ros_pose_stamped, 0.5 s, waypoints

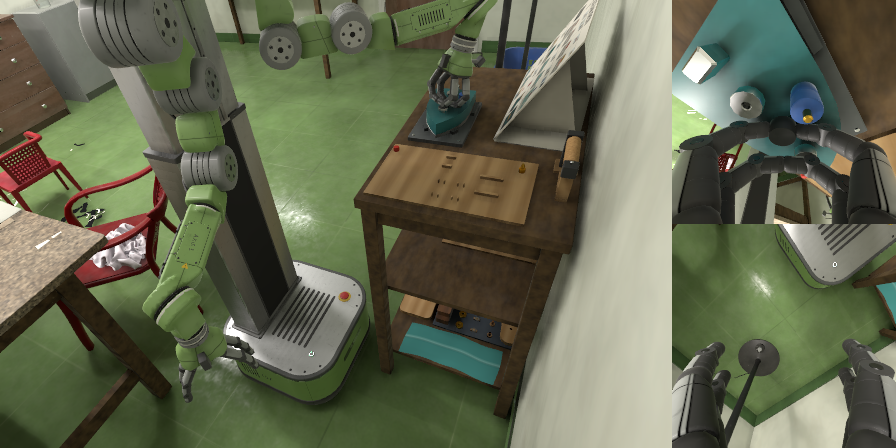R 174 -430 689, 0 0 -100, 60 80 0, 126, tips 18 -74 147, 18 74 147, -18 74 147, -18 -74 147. L 408 388 920, -23 -23 -95, 78 -63 -4, 20, tips 18 16 129, 18 -20 130, -18 -5 125, -18 6 126. Base. Camera 692 -651 1483, -42 61 -67, 88 45 -14
right_pose: {position: {x: 0.1743, y: -0.4300, z: 0.6886}, orientation: {x: 0.318, y: 0.948, z: 0.001, w: 0.000}}
right_gripper: {position: 0.1261}
right_thumb: {thumb_x: 0.0184, thumb_y: -0.0739, thumb_z: 0.1467}
right_index: {index_x: 0.0184, index_y: 0.0737, index_z: 0.1467}
right_middle: {middle_x: -0.0184, middle_y: 0.0737, middle_z: 0.1467}
right_ring: {ring_x: -0.0184, ring_y: -0.0737, ring_z: 0.1467}
left_pose: {position: {x: 0.4082, y: 0.3876, z: 0.9199}, orientation: {x: 0.889, y: 0.427, z: -0.154, w: 0.053}}
left_gripper: {position: 0.0203}
left_thumb: {thumb_x: 0.0185, thumb_y: 0.0165, thumb_z: 0.1295}
left_index: {index_x: 0.0184, index_y: -0.0198, index_z: 0.1304}
left_middle: {middle_x: -0.0184, middle_y: -0.0054, middle_z: 0.1253}
left_ring: {ring_x: -0.0184, ring_y: 0.0062, ring_z: 0.1258}
base: {forward: 0.0000, left: 0.0000, turn_left: 0.000}

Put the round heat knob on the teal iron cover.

right_pose: {position: {x: 0.1756, y: -0.4283, z: 0.6897}, orientation: {x: 0.318, y: 0.948, z: 0.000, w: -0.001}}
right_thumb: {thumb_x: 0.0184, thumb_y: -0.0738, thumb_z: 0.1467}
right_index: {index_x: 0.0184, index_y: 0.0736, index_z: 0.1467}
right_middle: {middle_x: -0.0184, middle_y: 0.0736, middle_z: 0.1467}
right_ring: {ring_x: -0.0184, ring_y: -0.0736, ring_z: 0.1467}
left_pose: {position: {x: 0.4074, y: 0.3886, z: 0.9277}, orientation: {x: 0.888, y: 0.427, z: -0.163, w: 0.055}}
left_gripper: {position: 0.0056}
left_thumb: {thumb_x: 0.0182, thumb_y: -0.0027, thumb_z: 0.1178}
left_index: {index_x: 0.0184, index_y: 0.0100, index_z: 0.1114}
left_middle: {middle_x: -0.0184, middle_y: 0.0087, middle_z: 0.1156}
left_ring: {ring_x: -0.0184, ring_y: -0.0086, ring_z: 0.1156}
base: {forward: 0.0001, left: 0.0002, turn_left: 0.000}
